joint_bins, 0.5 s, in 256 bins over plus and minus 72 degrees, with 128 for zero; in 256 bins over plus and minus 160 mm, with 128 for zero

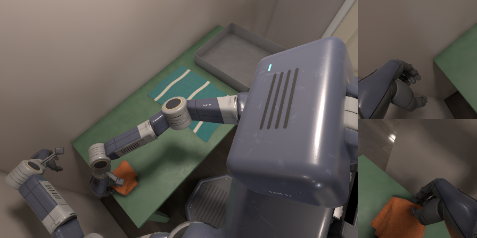R joints -27 71 -71 32 76 -63 -30, 482 228 859, -3 -23 -97, 11 97 -23, 8, tips 16 37 123, 21 59 126, 5 60 126, -13 61 123, -29 61 110. L joints 33 73 -65 45 67 -58 -10, 711 281 943, 0 0 -100, -96 28 0, 39, tips 15 -20 125, 21 -74 125, 4 -73 125, -13 -74 121, -28 -76 109. Torso joints 593. Base. Camera 109 167 1707, 32 -36 -87, -84 -54 -8

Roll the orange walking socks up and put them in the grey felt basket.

126 129 129 126 128 128 127 93 128 126 128 128 130 128 127 127 126 128 130 128 128 130 128 128 128 128 128 128 128 128 102 128 128 128 128 128 128 128 128 128 128 128 128 128 128 128 128 128 128 128
